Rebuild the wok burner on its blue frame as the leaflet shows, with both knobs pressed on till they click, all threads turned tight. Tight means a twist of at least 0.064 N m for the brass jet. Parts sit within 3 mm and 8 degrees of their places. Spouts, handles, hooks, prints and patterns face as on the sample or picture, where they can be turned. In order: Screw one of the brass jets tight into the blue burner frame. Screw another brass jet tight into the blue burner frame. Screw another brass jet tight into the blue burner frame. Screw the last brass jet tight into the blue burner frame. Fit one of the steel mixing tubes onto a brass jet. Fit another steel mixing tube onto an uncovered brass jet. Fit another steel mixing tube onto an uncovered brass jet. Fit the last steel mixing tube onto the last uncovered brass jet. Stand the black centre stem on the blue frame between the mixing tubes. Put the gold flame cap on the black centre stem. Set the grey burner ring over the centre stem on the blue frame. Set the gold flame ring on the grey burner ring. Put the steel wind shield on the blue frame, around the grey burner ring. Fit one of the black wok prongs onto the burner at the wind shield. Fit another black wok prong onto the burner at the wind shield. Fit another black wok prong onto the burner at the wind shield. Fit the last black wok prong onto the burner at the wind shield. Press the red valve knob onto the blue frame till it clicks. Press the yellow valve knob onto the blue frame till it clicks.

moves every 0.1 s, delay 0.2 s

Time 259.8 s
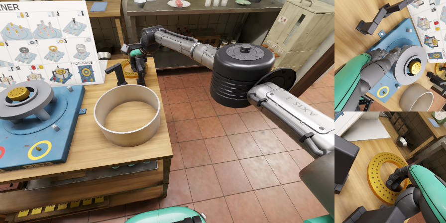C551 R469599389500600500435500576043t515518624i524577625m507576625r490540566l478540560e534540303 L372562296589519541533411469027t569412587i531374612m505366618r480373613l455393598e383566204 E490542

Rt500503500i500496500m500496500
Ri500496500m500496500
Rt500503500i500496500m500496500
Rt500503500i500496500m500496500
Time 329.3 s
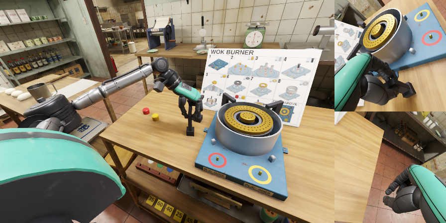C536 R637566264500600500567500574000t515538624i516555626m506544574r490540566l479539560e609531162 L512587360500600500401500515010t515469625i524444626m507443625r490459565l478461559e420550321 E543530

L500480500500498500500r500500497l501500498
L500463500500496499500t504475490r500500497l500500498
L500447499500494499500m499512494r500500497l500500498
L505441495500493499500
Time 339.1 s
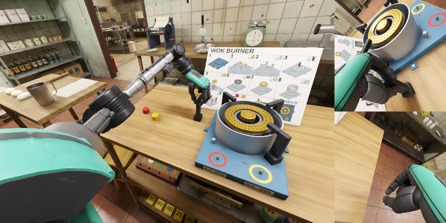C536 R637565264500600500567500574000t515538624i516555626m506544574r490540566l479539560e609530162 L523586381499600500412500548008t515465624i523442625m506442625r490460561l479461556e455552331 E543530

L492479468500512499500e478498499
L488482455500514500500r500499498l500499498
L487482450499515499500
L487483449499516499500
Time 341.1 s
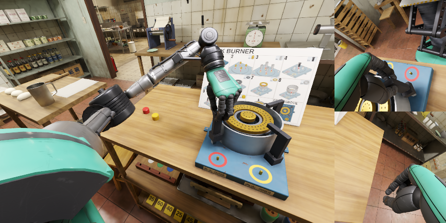C536 R637565264500600500567500574000t515538624i516555626m506544574r490540566l479539560e609530162 L530571337501600496468504595008t515465624i523442625m506441625r490458556l478458551e456551331 E543530

L497499500503499499500
L496502500505499499500
L497505500
L499507500i499511496m499513494r500499500
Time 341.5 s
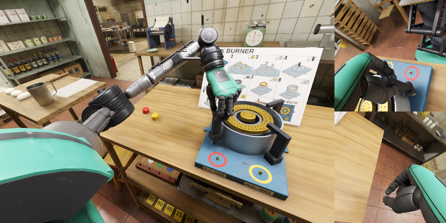C536 R637565264500600500567500574000t515538624i516555626m506544574r490540566l479539560e609530162 L530571337502600499468502595008t515465624i523442625m506441625r490458556l478458551e455551331 E543530

L500509500
L500509500
L499509500
L499508499
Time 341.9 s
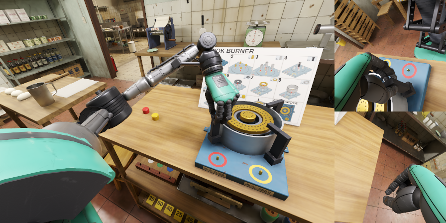C536 R637565264500600500567500574000t515538624i516555626m506544574r490540566l479539560e609530162 L529575337502600501468500595008t515465624i524442625m505441625r490457556l478458551e453552330 E543530

L500506499
L500503500
L500501500
hold
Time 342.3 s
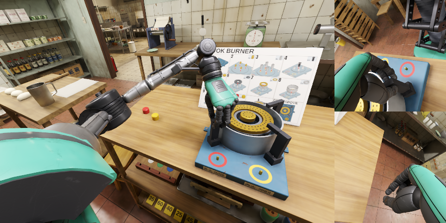C536 R637565264500600500567500574000t515538624i516555626m506544574r490540566l479539560e609530162 L529579337502600501468500595008t515465624i524442625m505441625r490457556l478458551e452554330 E543530

hold
L500498500
hold
hold
hold
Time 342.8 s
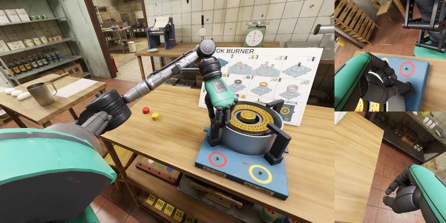C536 R637565264500600500567500574000t515538624i516555626m506544574r490540566l479539560e609530162 L529579337502600501468500595008t515465624i524442625m505441625r490457556l478458551e453554330 E543530

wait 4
L500500499t500483494i498507497m500509495
L500501499t500495499i500502500m500503499
Lt500501500i500499500m500499500
L500499499500499500500t500501500i500499500m500498500
L500489500500496500500t500501500i500498500m500498500
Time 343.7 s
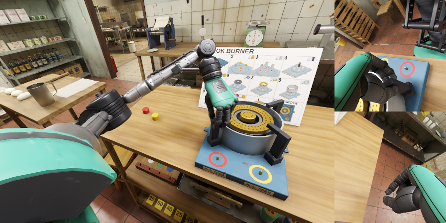C536 R637565264500600500567500574000t515538624i516555626m506544574r490540566l479539560e609530162 L529579337502600501468500595010t515466625i524441625m505441625r490457556l478458551e453554330 E543530

L498476501500492499500t500501499i500497500m500497500
L489465509501487498500t500506499i500494500m500494500r500501502l500501501
L479464517501483498500t500511500i500489500m500489500r500502504l500501503
L468480527501482498500t500515500i500484500m501485500r500503505l501502506
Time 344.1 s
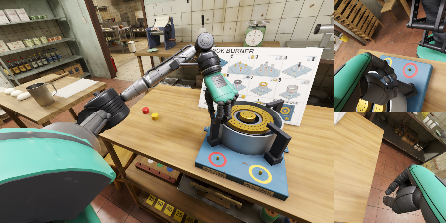C536 R637565264500600500567500574000t515538624i516555626m506544574r490540566l479539560e609530162 L529573337502600501461500592015t515468624i524438625m505438625r490457556l478458551e451553330 E543530

L462500534501482498500t500517500i500482500m501483500r500501506l501501503
L459513538502481498500t500516500i500484500m501485500l500500502
L459516538502481498500i500491500r500499503l501501503e455492486
L459517536502481498500r500500502
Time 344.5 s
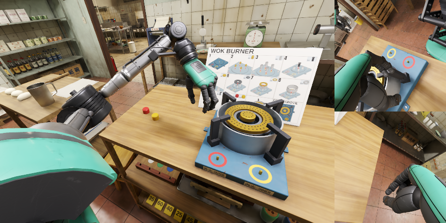C536 R637565264500600500567500574000t515538624i516555626m506544574r490540566l479539560e609530162 L516567349505600504439500579052t515486624i524419625m506419625r490460562l478460555e439549329 E543530

L459517536502482498500r500500502l501501503
L460517536502482498500
L460517537503482498500r500500501l500500501
L460517537503481499500
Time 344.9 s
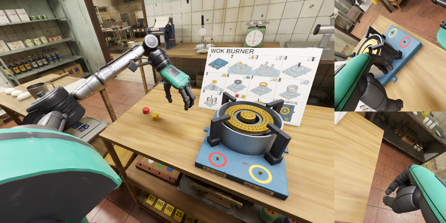C536 R637565264500600500567500574000t515538624i516555626m506544574r490540566l479539560e609530162 L499574364506599508420500560066t515494624i524413625m506413625r490459565l479461559e423546323 E543530

L460517536503481499500
L460517536502481499500
L459517536503482499500
L460517537503482500500
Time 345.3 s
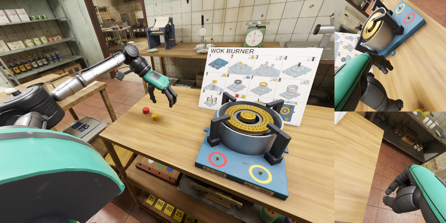C536 R637565264500600500567500574000t515538624i516555626m506544574r490540566l479539560e609530162 L482581379505599513407500537066t515494624i524413625m506413625r490459566l479461559e414542317 E543530

L460517536503482500500
L462517536503481500500
L464517533503482500500
L474519524503486500500
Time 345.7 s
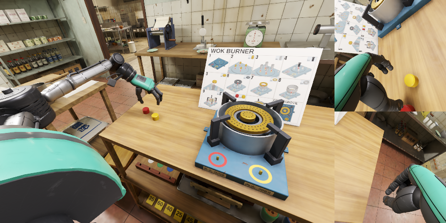C536 R637565264500600500567500574000t515538624i516555626m506544574r490540566l479539560e609530162 L466588393502598517401500512066t515494624i524413625m506413625r490459566l479461559e410540315 E543530

L485519513502490500500
L495513505
hold
hold
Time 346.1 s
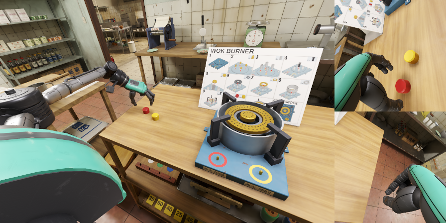C536 R637565264500600500567500574000t515538624i516555626m506544574r490540566l479539560e609530162 L456595402499598520400500494066t515494624i524413625m506413625r490459566l479461559e410540315 E543530

hold
L502505502500499500500t500494500i500505500m500505500
L504512504
L504516504500500500500t500495500i500505500m500505500
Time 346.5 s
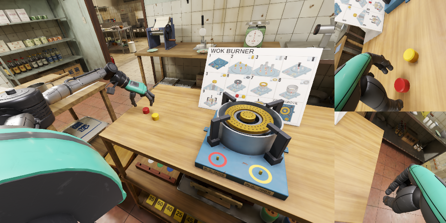C536 R637565264500600500567500574000t515538624i516555626m506544574r490540566l479539560e609530162 L456596402499598521400500494066t515494624i524413625m506413625r490459566l479461559e410540315 E543530

L503516502t500495500i500505500m500505500
L501515501t500496500i500505500m500505500
L500513500t500496500i500505500m500505500
L500508500t500496500i500505500m500505500
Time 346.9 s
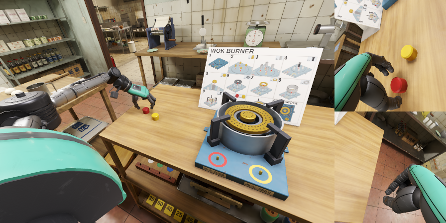C536 R637565264500600500567500574000t515538624i516555626m506544574r490540566l479539560e609530162 L457601403499598521400500493054t515488624i524419625m506419625r490459566l479461559e412543316 E543530

Lt500496500i500505500m500505500
Lt500496500i500505500m500505500
Lt500496500i500505500m500505500
Lt500496500i500505500m500505500
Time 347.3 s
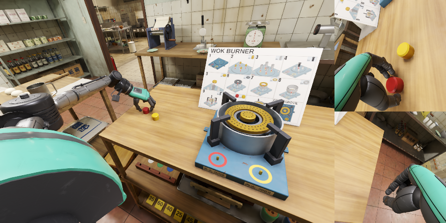C536 R637565264500600500567500574000t515538624i516555626m506544574r490540566l479539560e609530162 L457605403499598521400500493041t515482624i524427625m506427625r490459566l479461559e413545316 E543530

Lt500496500i500505500m500505500
Lt500496500i500505500m500505500
Lt500501500i500502500m500500499
Lt501492498i499503499m500503498r500500499l500500499
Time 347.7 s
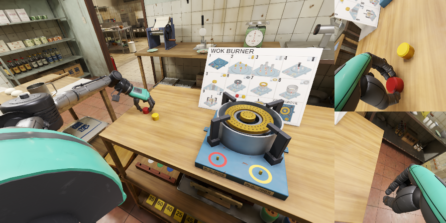C536 R637565264500600500567500574000t515538624i516555626m506544574r490540566l479539560e609530162 L457605403499598521400500493032t515479624i524432625m506432626r490459566l479461559e413545316 E543530

Lt502483496i499506498m500507497r500500497l500500497
Lt502477494i499509497m499510497l501500497
L500493499i499510497r500500497
L500482497m499511497r500500497l501499498
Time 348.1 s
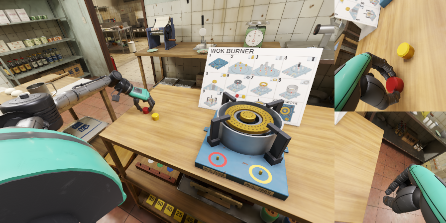C536 R637565264500600500567500574000t515538624i516555626m506544574r490540566l479539560e609530162 L457605403499598521400500493029t515477624i524433625m507433625r490459564l478461557e413545316 E543530

L502474488500502500500l501499498
L507475471500505500500i498510497r500500497l500500498
L510482456500509500500m500510496l500500498e476464478
L512489447500511500500r500499497l500500498e478464476
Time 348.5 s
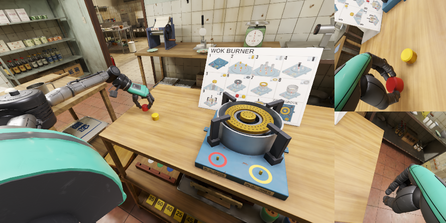C536 R637565264500600500567500574000t515538624i516555626m506544574r490540566l479539560e609530162 L458598400499598521400500495029t515477624i524433625m506433625r490459561l479460555e411542315 E543530

L512493445500511500500e481468475
L513495444499511500500r500499498l500499498
L513494445499512499500
L513494445499512499500t500479494r500499498
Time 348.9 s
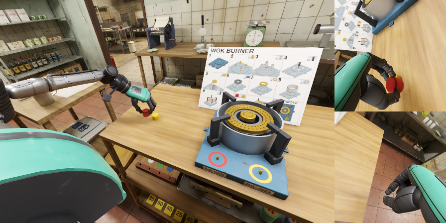C536 R637565264500600500567500574000t515538624i516555626m506544574r490540566l479539560e609530162 L463594380501598521400499509029t515477624i523433625m506433625r490459558l479460553e402527306 E543530

L513494445500512500500
L513494445500511500500
L513494445499511500500
L515494446499512500500
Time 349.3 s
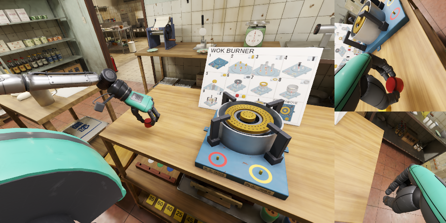C536 R637565264500600500567500574000t515538624i516555626m506544574r490540566l479539560e609530162 L469591358505598521403499525029t514477624i523433625m506433625r490458556l478459551e397518296 E543530

L520495448499512500500
L528496453499512500500
L537496461499512499500e505500511
L544498470499511499500
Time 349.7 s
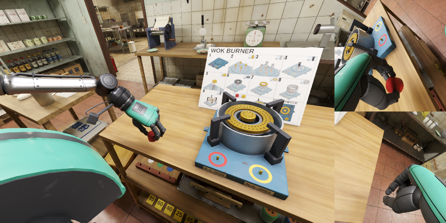C536 R637565264500600500567500574000t515538624i516555626m506544574r490540566l479539560e609530162 L475589339507598520407499538029t514477624i523433625m506433625r490458556l478459551e395512288 E543530

L550498478500511500500
L553499485500511500500
L555499489500511499500
L555499491500511499500
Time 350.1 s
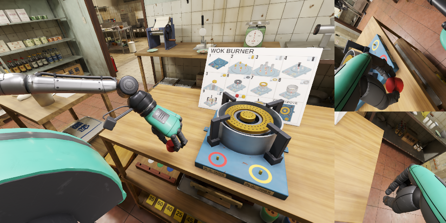C536 R637565264500600500567500574000t515538624i516555626m506544574r490540566l479539560e609530162 L496588325510598518416499554029t514477624i523433625m506433625r490458556l478459551e399516297 E543530

L554499490500511499500
L553499490500511499500
L546502491500509499500
L532507493501506500500
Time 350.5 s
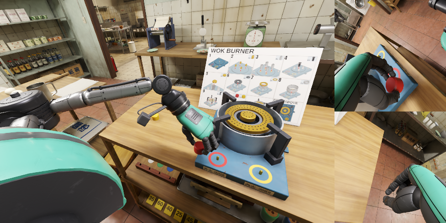C536 R637565264500600500567500574000t515538624i516555626m506544574r490540566l479539560e609530162 L518589321513598515425500566029t514477624i523433625m506433625r490458556l478459551e411543315 E543530

L516509495501503500500
L505506497
hold
hold
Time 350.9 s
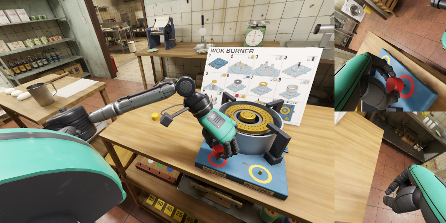C536 R637565264500600500567500574000t515538624i516555626m506544574r490540566l479539560e609530162 L529591319514598515430499572029t514477624i523433625m506433625r490458556l478459551e427560322 E543530

L500499500
L500500500
L500502500498500500500
L499506500497500500500
L499508500
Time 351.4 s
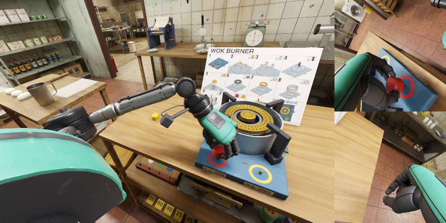C536 R637565264500600500567500574000t515538624i516555626m506544574r490540566l479539560e609530162 L529592319515598515431499572029t514477624i523433625m506433625r490458556l478459551e427560321 E543530

L500509501
L500509501
L500509500
L500508499
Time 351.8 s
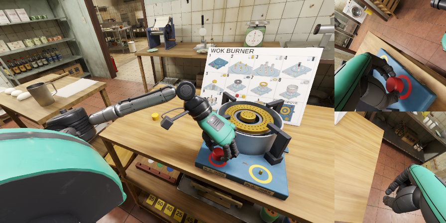C536 R637565264500600500567500574000t515538624i516555626m506544574r490540566l479539560e609530162 L529595319515598512431501572029t514477624i523433625m506433625r490458556l478459551e427561321 E543530

L500506499
L500503500
hold
hold
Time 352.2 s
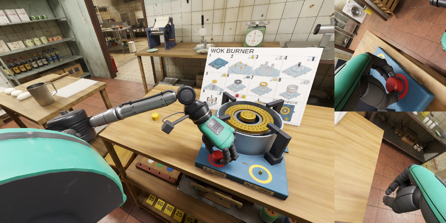C536 R637565264500600500567500574000t515538624i516555626m506544574r490540566l479539560e609530162 L529598319515598512430501572029t514477624i523434625m506433625r490458556l478459551e426562321 E543530

L500503500t503467489i498516495m500516493r499499500l500499500
L500507500t505455479i497523491m499523489
L500511500t506454478i497524491
L500514500t506453478m500523489
L500516500t508454478i498524491
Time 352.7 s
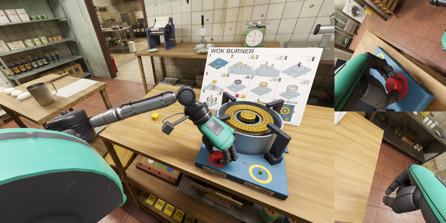C536 R637565264500600500567500574000t515538624i516555626m506544574r490540566l479539560e609530162 L529598320515598512431501572027t514476624i523434625m505434625r490457556l478458551e426562321 E543530

L500518500
hold
L500514501
L500511501
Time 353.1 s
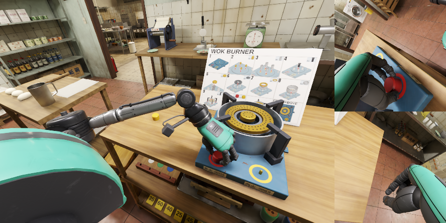C536 R637565264500600500567500574000t515538624i516555626m506544574r490540566l479539560e610530163 L530600320516598513430502572025t513476624i524436624m502436623r490457556l478458551e426562321 E543530

L500508501
L500505501
L500503501
L500503500
L500503500
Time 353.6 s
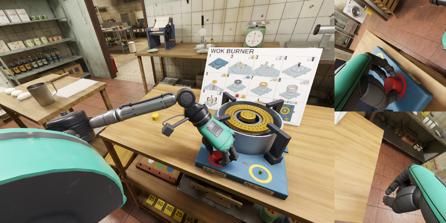C536 R637565264500600500567500574000t515538624i516555626m506544574r490540566l479539560e610530163 L529600320516598513431502572025t513476624i525436624m502436623r490457556l478458551e426562321 E543530

hold
hold
L500500500e501497501
L500498500e501496502
L500497500
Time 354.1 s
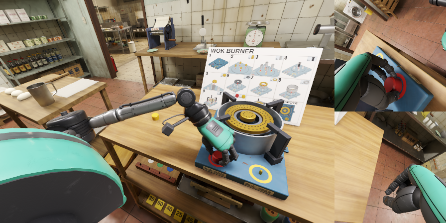C536 R637565264500600500567500574000t515538624i516555626m506544574r490540566l479539560e609530162 L529599319515598512431502572025t514476624i525436624m502435623r490457556l478458551e426562320 E543530

Lt505453477
hold
hold
hold
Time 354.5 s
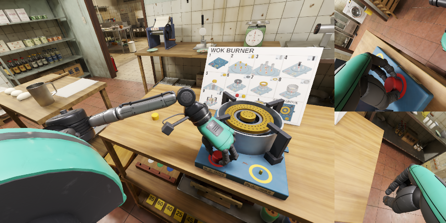C536 R637565264500600500567500574000t515538624i516555626m506544574r490540566l479539560e609530162 L529599319515598512431502572025t515476624i525436625m502436623r490457556l478458551e426561320 E543530

L500499499500500500500
hold
hold
hold
L500499500500500500500
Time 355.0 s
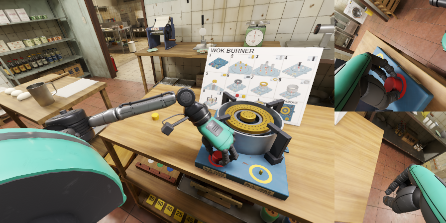C536 R637565264500600500567500574000t515538624i516555626m506544574r490540566l479539560e609530162 L529599319516598511431503572025t515476624i525436625m502435624r490457556l478458551e426561320 E543530

hold
Lt503453477i495521491
hold
Lt501465487i497516495m503516494
L500498500501499501500t501489498i500505499m502505499
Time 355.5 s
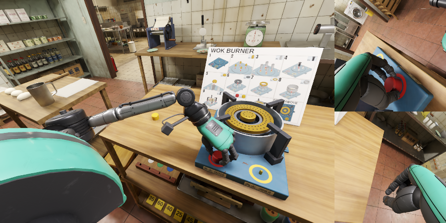C536 R637565264500600500567500574000t515538624i516555626m506544574r490540566l479539560e609530162 L529599319516598511431503572026t514476624i523436625m502435624r490457556l478458551e426561320 E543530

Lt501500500i501500500m499500500
L500498500501500501500t500501500i501500500m499499500
L500499500501500501500t500501499i501499499m499499499
Lt500501499i501498499m500498499
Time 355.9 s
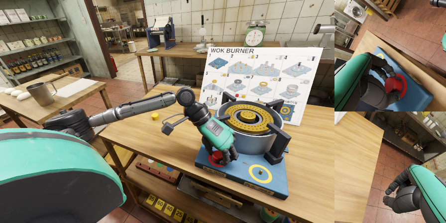C536 R637565264500600500567500574000t515538624i516555626m506544574r490540566l479539560e609530162 L529599319515598511430503572029t515478625i524434625m502434624r490457556l478458551e426561320 E543530

L499497500t500505499i500494500m500494500r500501502l500501501
L498486500500497500500t500509500i500488501m502487501r500502503l501502503
L493477501500494500500t500512501i499484501m503483502r500501503l501502505
L477476503500491500500t500511500i499486500m503485501r500501506l500500504
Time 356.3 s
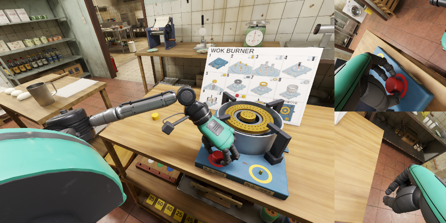C536 R637565264500600500567500574000t515538624i516555626m506544574r490540566l479539560e609530162 L529598319514598512430501572038t515482624i525429625m501429624r490458557l478459552e426561321 E543530

L460482505500489500500t500506500m503492500l500500502
L449490505500488500500r500501505l500500502
L445497506500488501500r500500502e452409462
L444500508501488501500r500500502l501500502e465418454
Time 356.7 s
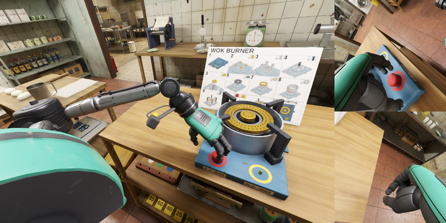C536 R637565264500600500567500574000t515538624i516555626m506544574r490540566l479539560e609530162 L518589321513598514421502562066t515494624i524413625m505412625r490459564l478460556e416550318 E543530

L445500513501487501500
L449501521500488500500
L454502531500488500500l500500501
L464502541500488501500
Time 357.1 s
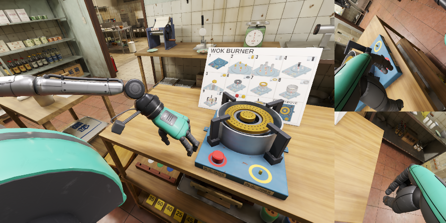C536 R637565264500600500567500574000t515538624i516555626m506544574r490540566l479539560e609530162 L496589324510598518412500547067t515494624i524413625m506412625r490460566l479460558e400518300 E543530

L473503548500488501500l500501501
L482503553500488501500
L486503555500487501500
L488503555500487501500
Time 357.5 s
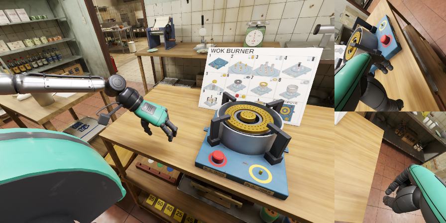C536 R637565264500600500567500574000t515538624i516555626m506544574r490540566l479539560e609530162 L482590341507598519405501531067t515494624i524413625m506412625r490460566l478461559e397514292 E543530

L488503555501488501500
L489502556501488501500
L489502555501487500500
L489503554501487500500
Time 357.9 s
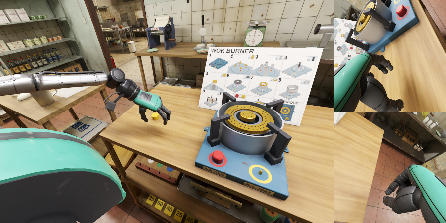C536 R637565264500600500567500574000t515538624i516555626m506544574r490540566l479539560e609530162 L476591364503598520401500515067t515494624i524413625m506412625r490460566l478461560e399520299 E543530

L490504549501489501500
L493510535501491501500
L497513520501493500500
L499510508
